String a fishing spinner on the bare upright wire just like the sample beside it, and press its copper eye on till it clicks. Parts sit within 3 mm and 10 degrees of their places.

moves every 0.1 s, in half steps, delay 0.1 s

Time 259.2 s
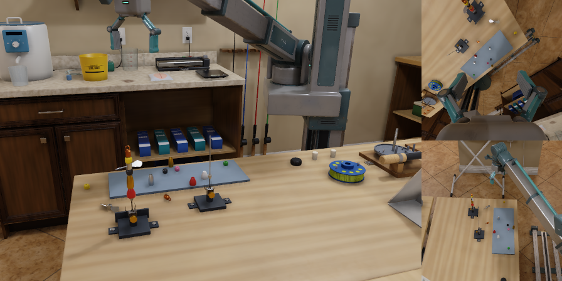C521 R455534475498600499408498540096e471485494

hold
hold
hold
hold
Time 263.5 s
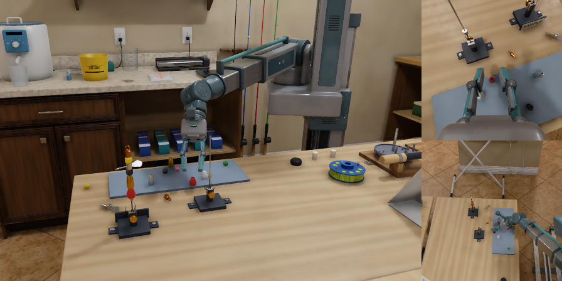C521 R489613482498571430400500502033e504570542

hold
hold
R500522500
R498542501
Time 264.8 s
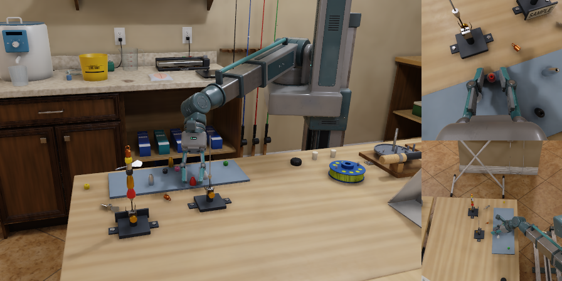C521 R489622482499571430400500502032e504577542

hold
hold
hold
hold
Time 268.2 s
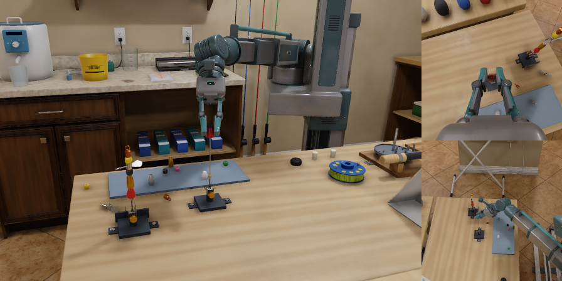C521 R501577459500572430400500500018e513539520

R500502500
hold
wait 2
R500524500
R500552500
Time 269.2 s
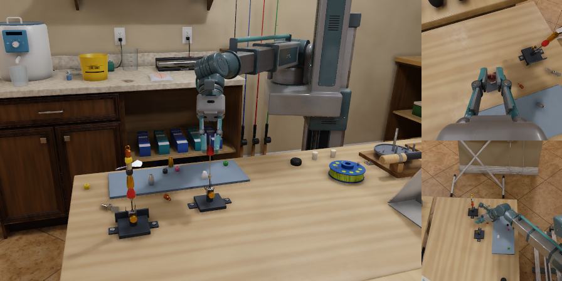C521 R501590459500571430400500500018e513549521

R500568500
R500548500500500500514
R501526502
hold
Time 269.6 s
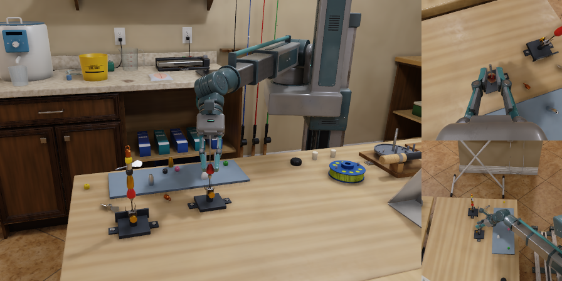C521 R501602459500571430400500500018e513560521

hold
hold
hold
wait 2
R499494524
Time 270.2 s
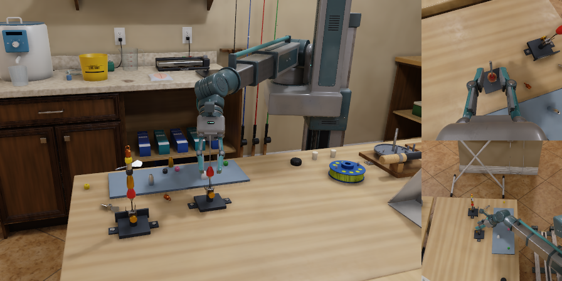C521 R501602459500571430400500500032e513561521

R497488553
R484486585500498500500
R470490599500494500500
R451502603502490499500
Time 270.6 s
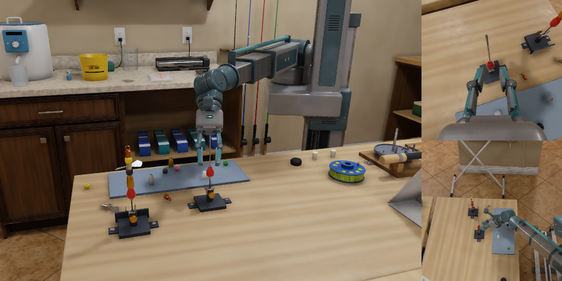C521 R500600469500571430400500499032e513560528

R434510599502488499500
R427514596502488499500
R423516594500488500500
R426516595500488500500
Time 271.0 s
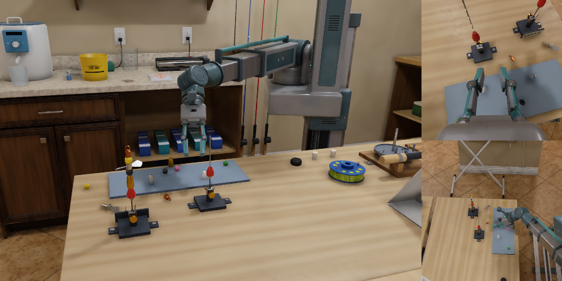C521 R488602487505572430400500492032e502560544

R425518593503488501500
R429520588503488501500
R437524578503488501500
R452530561
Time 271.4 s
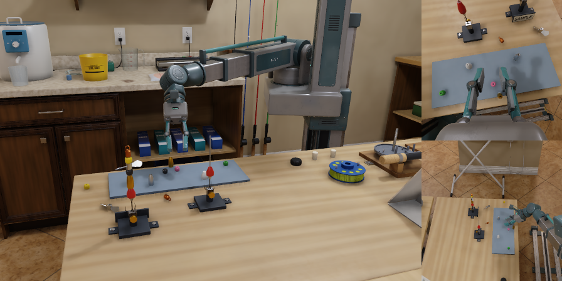C521 R475605503510572431401500485032e489563557

R467534541500494500500
R483530521
R492522510
hold
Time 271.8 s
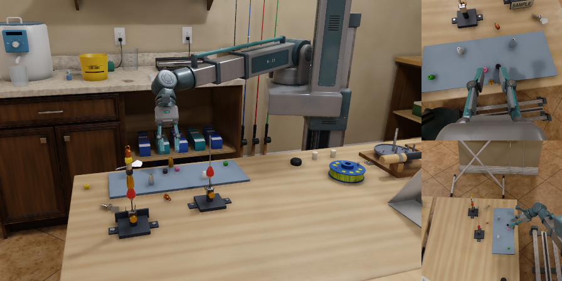C521 R470611510513572432402500481032e481567564

R500504500
hold
hold
R503512508
R506526513
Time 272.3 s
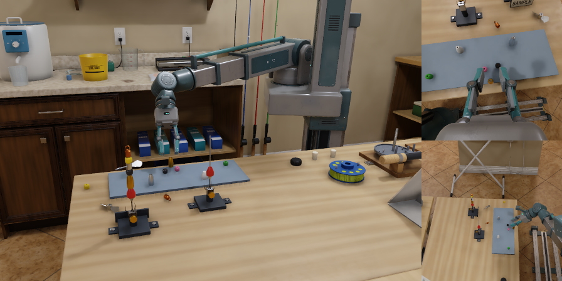C521 R469612510513572432402500481032e481568565

R506542513
R504550507
R501544502
R498532501
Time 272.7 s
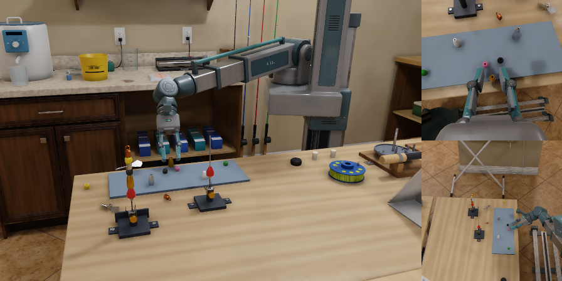C521 R470619512513572432402500481032e482573566

R498516501
hold
hold
R500500500500500500468
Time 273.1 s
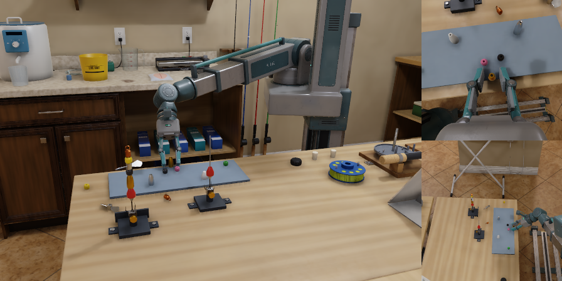C521 R470622512513572432402500481032e482577566

hold
hold
hold
hold
hold
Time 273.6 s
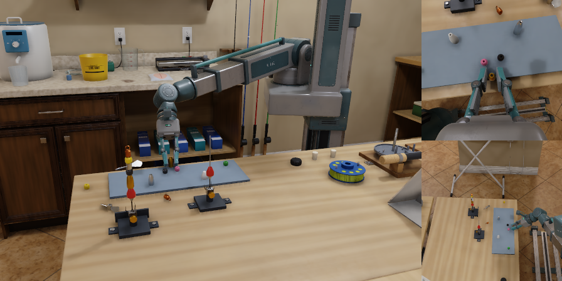C521 R470622512513572432402500481015e482577566

hold
hold
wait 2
R504470495
R508440487500502500500
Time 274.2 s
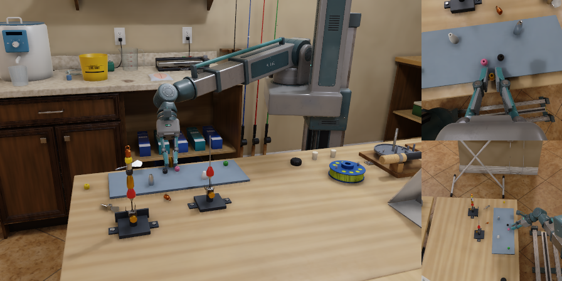C521 R470622512513572432402500481014e482577566

R520412465500506500500
R533404445500508500500
R544408422500508500500
R551414411500510500500
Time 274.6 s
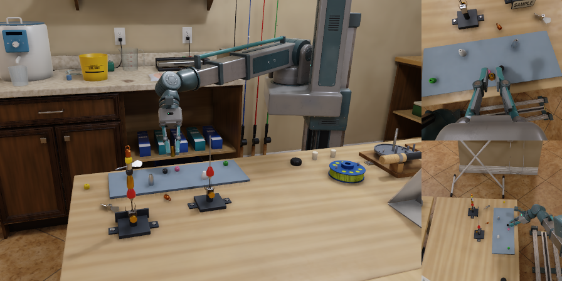C521 R473609507511572432401500484014e485566562

R554420404500510500500
R556422403498510501500
R556424403498508501500
R556424403497510499500
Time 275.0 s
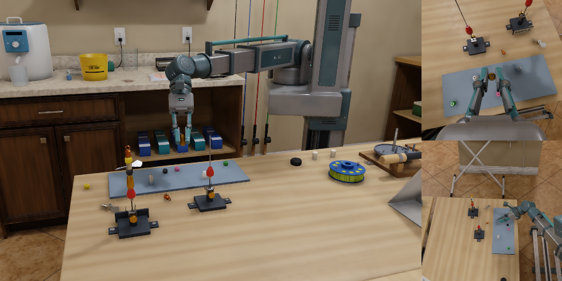C521 R482594491507573432401500490014e495553548

R557424405499510498500
R555424406499510498500
R551430414500508500500
R546442421500506500500
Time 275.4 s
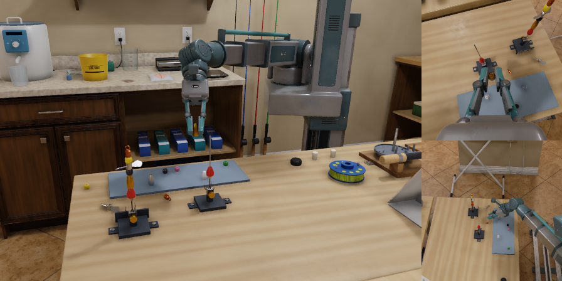C521 R492581474503573431400500496014e505542533

R538466434498504501500
R531490446497504499500
R518510466
R509518484
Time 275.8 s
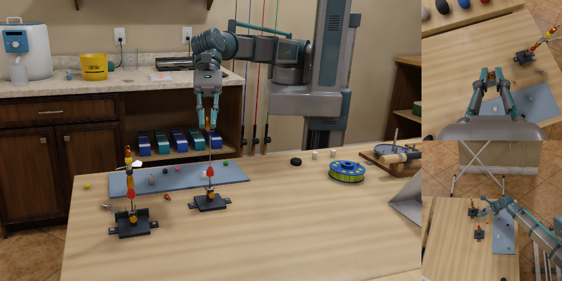C521 R500573461500572431400500500014e512536522

R502518496500500500500
R500514500
R500510500
R498508501
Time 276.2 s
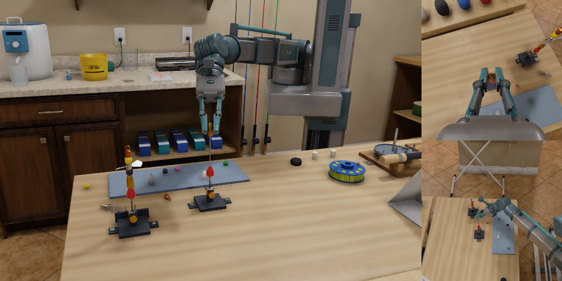C521 R501576459500572431400500500014e513538520

hold
hold
hold
R501520502
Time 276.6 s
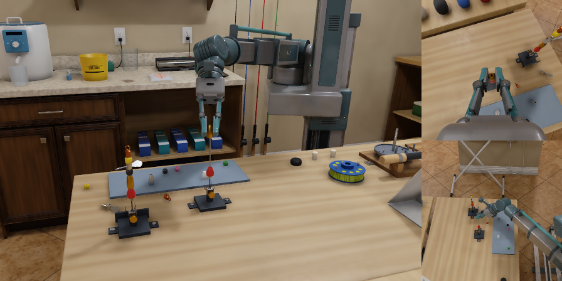C521 R501577459500572431400500500014e513539520

R500542500
R500562500
R500568500
R501568502
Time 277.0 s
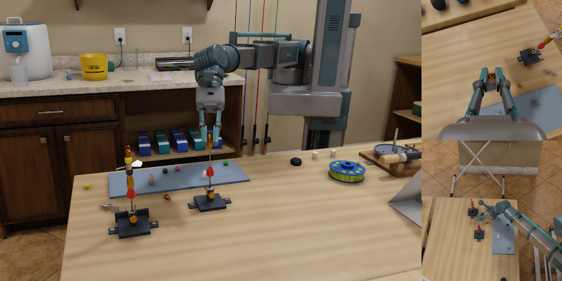C521 R501585459500572431400500500014e513544520

R500564500
R500550500
R500536500500500500518
hold
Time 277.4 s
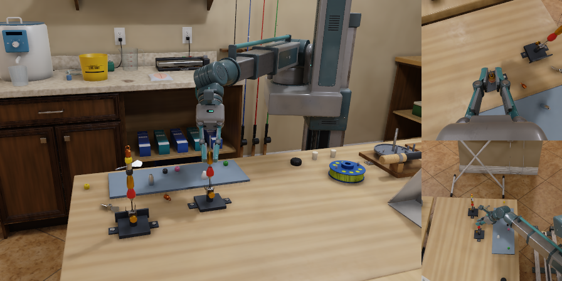C521 R501595459500572431400500500014e513554520

hold
hold
hold
hold
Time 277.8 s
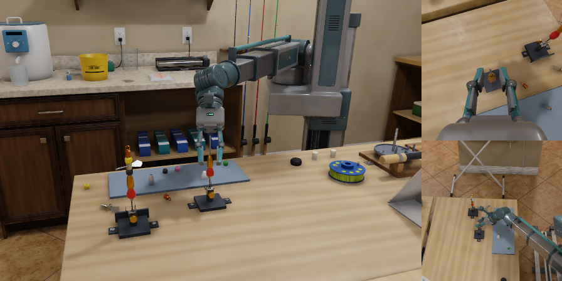C521 R501597459500572431400500500032e513556520

hold
hold
R500494529
R496488558500502500500
R475494589500508500500
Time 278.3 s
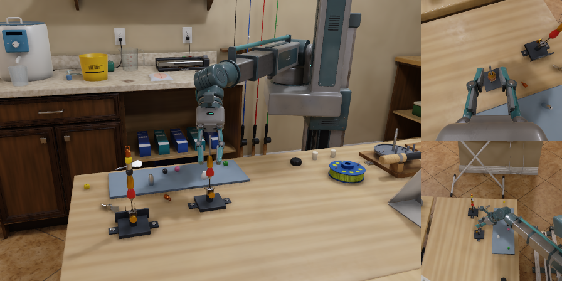C521 R501596461500572431400500500032e513556521

R453508599500516500500
R428528598500524500500
R414540591500528500500
R408546585500528500500
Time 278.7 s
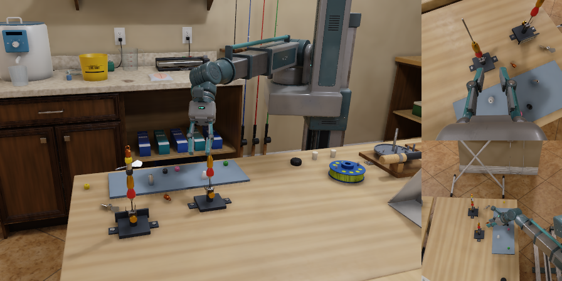C521 R492598478493572431401500510032e511556537

R406548582500528500500
R409550580500528500500
R416550575501528502500
R434552560501522502500
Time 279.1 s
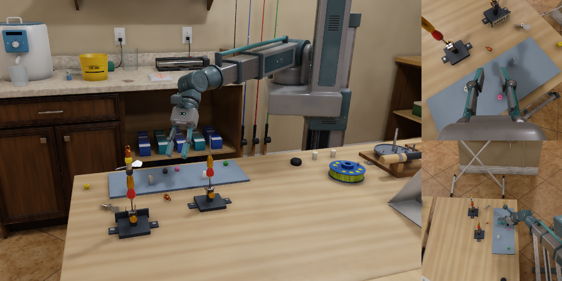C521 R475607493482572433404501527032e503564549

R454552543501516502500
R474540522500510500500
R488526511
hold
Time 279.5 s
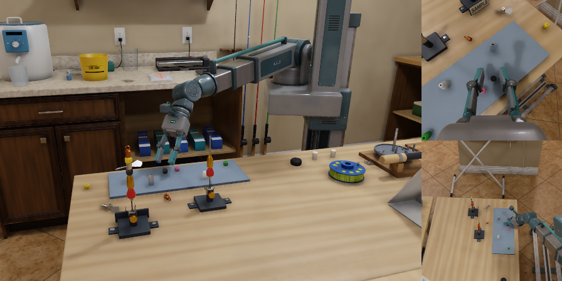C521 R467615500475572435407501536032e498571555

R500504500
hold
hold
R500516500
R500530500
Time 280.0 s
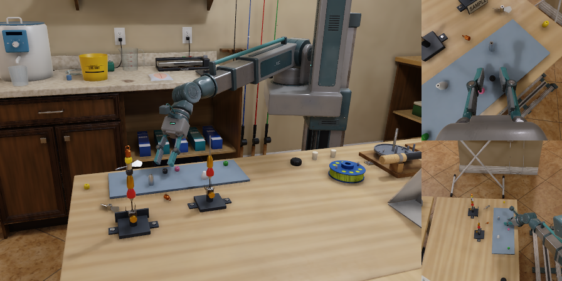C521 R467616500475572435407500536032e498572555

R500534500
R500526500
R500514500
hold
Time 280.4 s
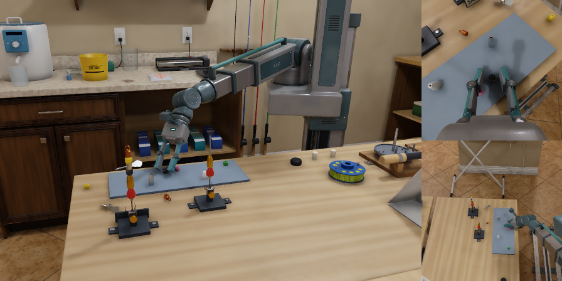C521 R467621500475572435407500536032e498576555

hold
R500500500500500500468
hold
hold
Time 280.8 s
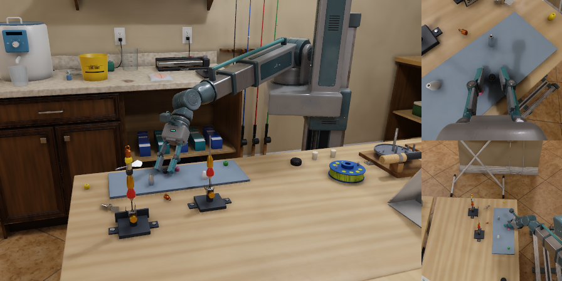C521 R467622500475572435407500536029e498577555

hold
hold
hold
hold
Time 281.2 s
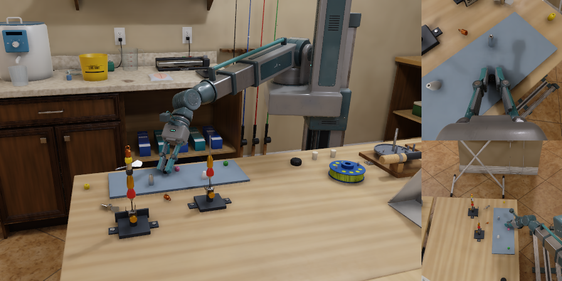C521 R467622500475572435407500536015e498577555

hold
R502474496
R506446491500496500500
R519416475500492500500
R533404459500486500500
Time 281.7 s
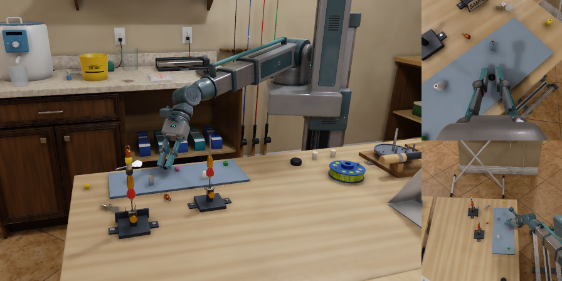C521 R468616499476572435406500535015e498574555

R548406442500482500500
R557414431500480500500
R563420425498480501500
R562422423498480501500
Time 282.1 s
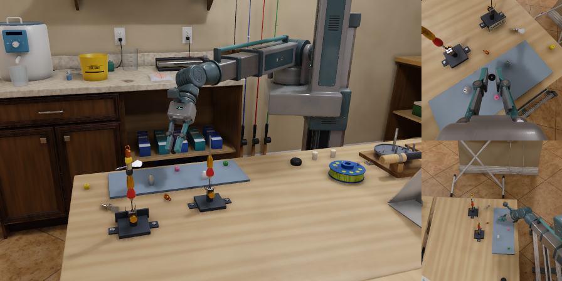C521 R476600489482572433403500525015e501560548

R562422423498480501500
R562422423499480498500
R562422423499480498500
R563422425499480498500
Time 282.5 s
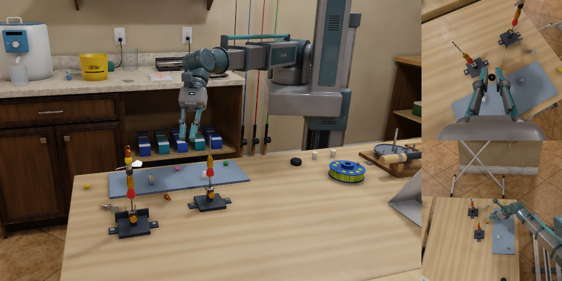C521 R487586475490572431401500514015e506548537

R557430431500482500500
R550444438500484500500
R542468448500488500500
R533492459499492498500
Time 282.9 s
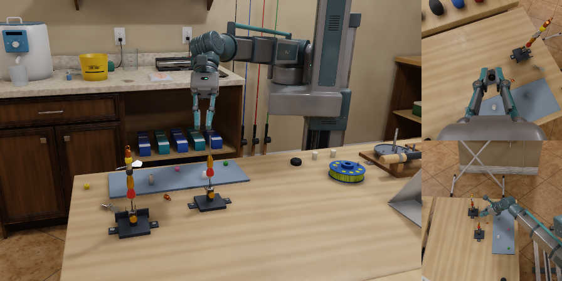C521 R497574463498572431400500503015e511537525

R521508474
R509516489
R502518496500498500500
R499516498
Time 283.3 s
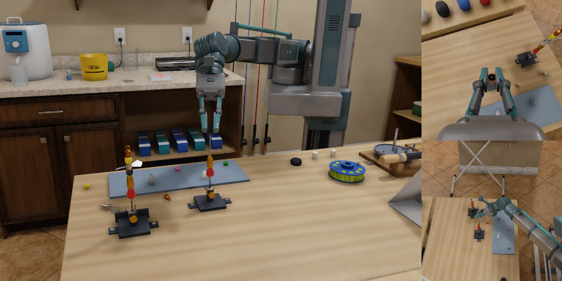C521 R501575459500572430400501500015e513537520

R499512498
R498508501
hold
hold
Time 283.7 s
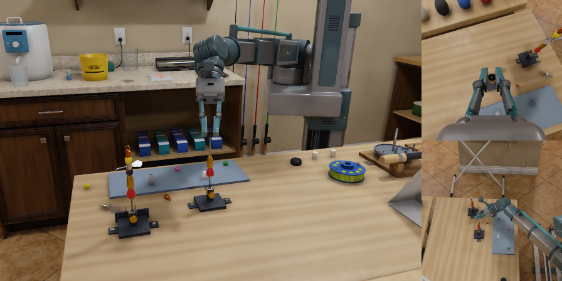C521 R501577459501572430400500500015e513539520

hold
R500518500
R500536500
R500552500
R500554500
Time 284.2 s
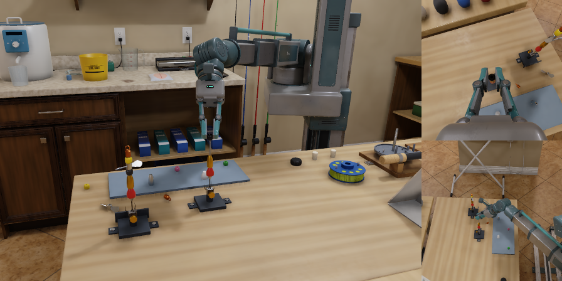C521 R501580459501572430400500500015e513542520

R501544502
R501530502500500500518
R500516500
hold
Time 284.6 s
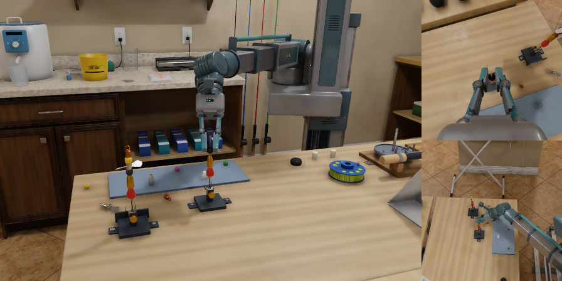C521 R501588459500572430400500500015e513549520

hold
hold
hold
R500492529
R495488554
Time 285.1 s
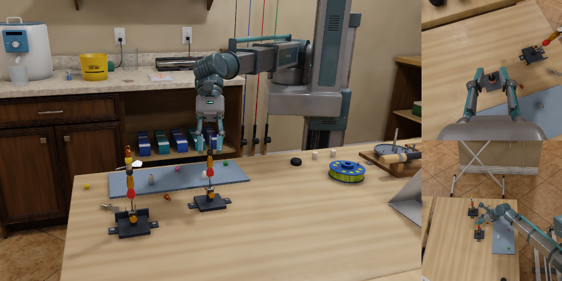C521 R501589459501572430400500500033e513549520

R472494559498490501500
R444510539498480501500
R412530505497468499500
R394542482499462498500
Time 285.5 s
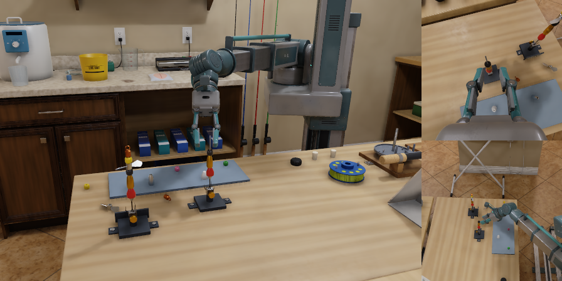C521 R497588467504571430400500495033e508549528

R384548469498458497500
R381550466497456499500
R381550466497456499500
R381550466497456499500
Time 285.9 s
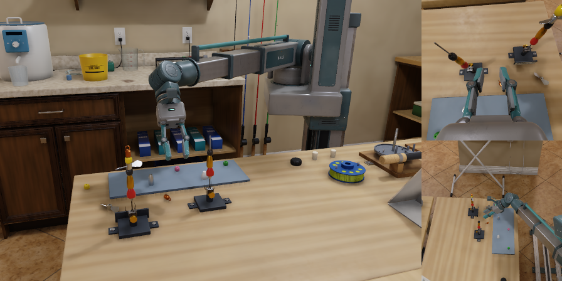C521 R477596463521570432404501471033e481556521

R381550466496456498500
R383550465496456498500
R387552467497456499500
R394554470497460499500
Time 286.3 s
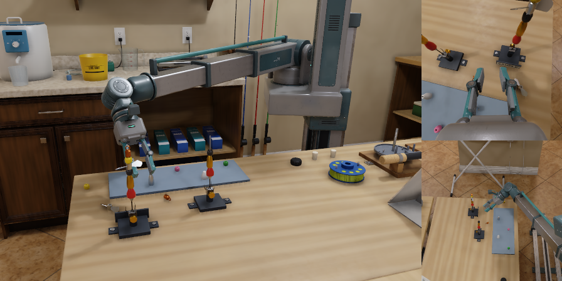C521 R456605457540568439416501446033e451565510

R415556477499468498500
R440556485499476498500
R468542492
R488524496
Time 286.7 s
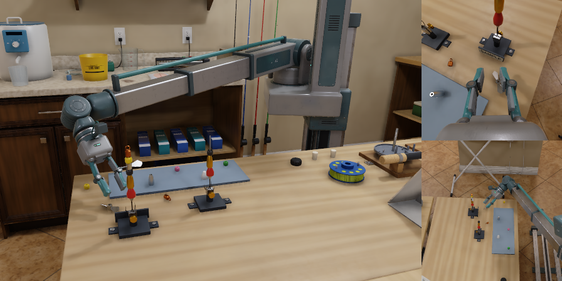C521 R440615453553567448429501429033e428574500

R499512498
hold
hold
R500500500
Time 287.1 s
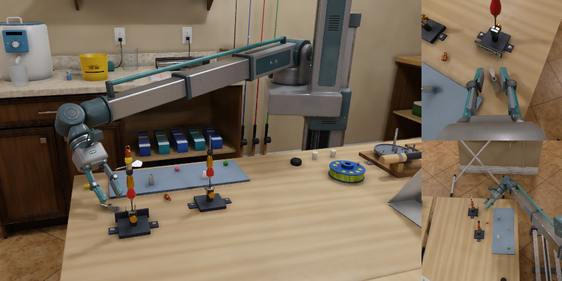C521 R439618452554567449431500428033e426578498

hold
R499502498
R496514498
R494528494
R495532496
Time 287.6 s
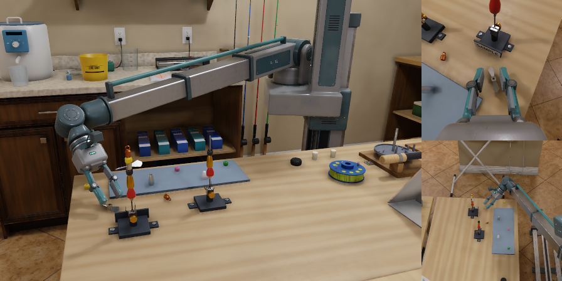C521 R438619452554567449431500428033e426578498

R498526497
R500514500
hold
R500502500
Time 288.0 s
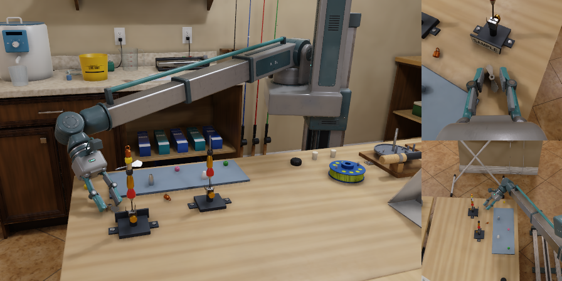C521 R438624451554567449431500428033e425582498

R500502500500500500468
hold
R500500500
hold
hold
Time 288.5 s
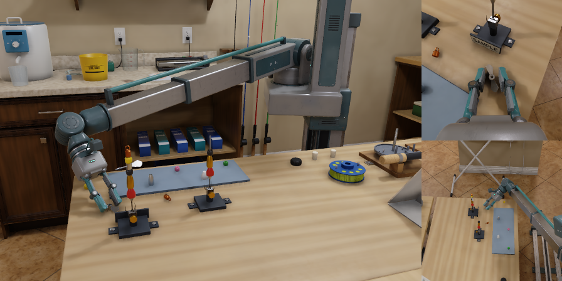C521 R438624451554567449431500428023e425583498

hold
hold
hold
hold
